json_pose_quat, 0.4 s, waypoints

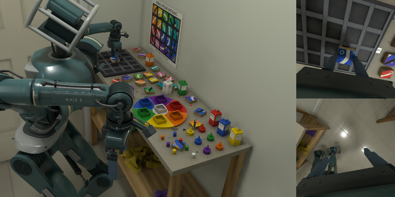R 361 -411 301, 0 0 -100, 0 -100 0, 110. L 50 720 67, -1 1 -100, 59 -81 -2, 47. Base. Camera 513 -1056 923, -11 84 -53, 98 17 7
{"right": {"position": [0.361, -0.411, 0.301], "rotation": [0.000, -1.000, 0.000, 0.000], "gripper": 0.110}, "left": {"position": [0.050, 0.720, 0.067], "rotation": [0.007, -0.950, -0.312, 0.005], "gripper": 0.047}, "base": [0.000, 0.000, 0.000]}

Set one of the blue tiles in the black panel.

{"left": {"position": [0.053, 0.711, 0.060], "gripper": 0.039}}
